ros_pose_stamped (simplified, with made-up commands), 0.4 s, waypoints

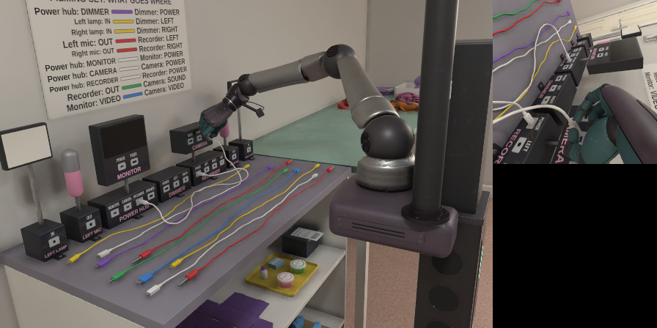R 711 -141 164, 57 4 -82, -2 100 4, 3, tips 18 34 106, 18 58 108, 6 45 63, -10 43 56, -22 42 51. Base. Camera -195 988 519, 53 -80 -30, -84 -54 -5
pose: {position: {x: 0.7113, y: -0.1406, z: 0.1638}, orientation: {x: -0.002, y: 0.955, z: 0.020, w: 0.297}}
gripper: {position: 0.0025}
thumb: {thumb_x: 0.0179, thumb_y: 0.0339, thumb_z: 0.1064}
index: {index_x: 0.0183, index_y: 0.0577, index_z: 0.1079}
middle: {middle_x: 0.0064, middle_y: 0.0451, middle_z: 0.0625}
ring: {ring_x: -0.0100, ring_y: 0.0430, ring_z: 0.0559}
little: {little_x: -0.0219, little_y: 0.0420, little_z: 0.0509}
base: {forward: 0.0000, left: 0.0000, turn_left: 0.000}

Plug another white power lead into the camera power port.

pose: {position: {x: 0.7198, y: -0.1406, z: 0.1633}, orientation: {x: -0.038, y: 0.962, z: 0.011, w: 0.271}}
gripper: {position: 0.0000}
thumb: {thumb_x: 0.0183, thumb_y: 0.0401, thumb_z: 0.1035}
index: {index_x: 0.0193, index_y: 0.0518, index_z: 0.1049}
middle: {middle_x: 0.0065, middle_y: 0.0452, middle_z: 0.0624}
ring: {ring_x: -0.0101, ring_y: 0.0433, ring_z: 0.0557}
little: {little_x: -0.0215, little_y: 0.0420, little_z: 0.0508}
base: {forward: 0.0001, left: 0.0000, turn_left: 0.000}
